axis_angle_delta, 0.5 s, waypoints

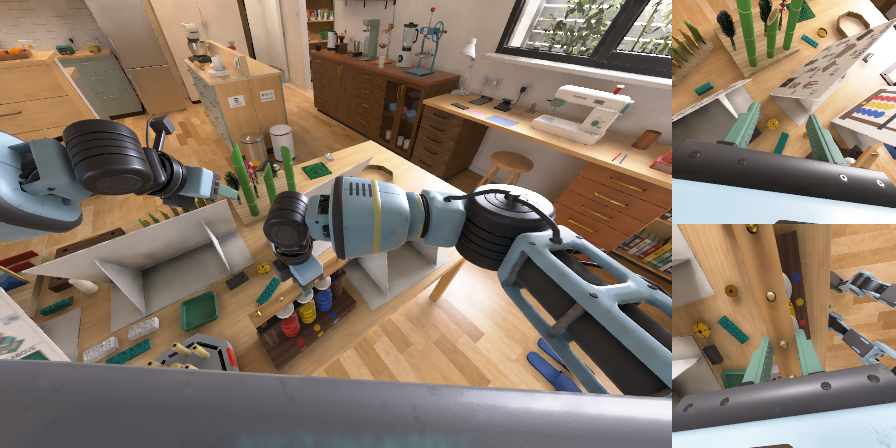R 372 95 206, -1 1 -100, -73 -68 0, 29. L 493 282 370, 66 -8 -75, -13 -99 0, 60. Base. Head 3 45. Camera 114 4 670, 70 4 -71, 5 -100 0

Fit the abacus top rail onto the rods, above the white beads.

right position: 0.0 0.0 -0.2; rotation: -0.06 1.00 0.00 0.5; gripper: 4.7
left position: 0.0 0.0 0.0
base: 0.0 0.0 0.0
head: 0.1 -0.2
